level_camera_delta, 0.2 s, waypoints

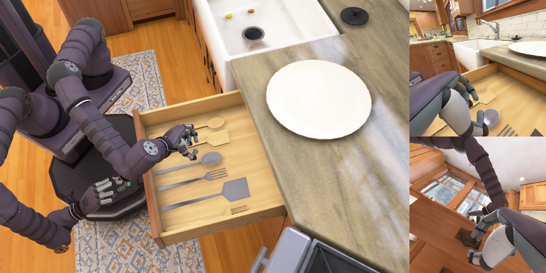R -364 1082 511, 85 30 43, 30 -95 8, 26, tips 15 21 139, 24 62 141, 7 62 140, -9 32 70, -22 32 63. L -93 986 596, 53 84 7, -3 10 -99, 10, tips 16 -23 121, 16 -61 122, 6 -35 80, -9 -32 71, -22 -32 62. Camera 1115, -6 84 54, 100 7 0

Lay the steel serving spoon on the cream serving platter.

R501501501501501500501t500500500i500500500m500500500r500500500l500500500 L470550510497477499501t501500500i499499500m500500500r501501500l499500501
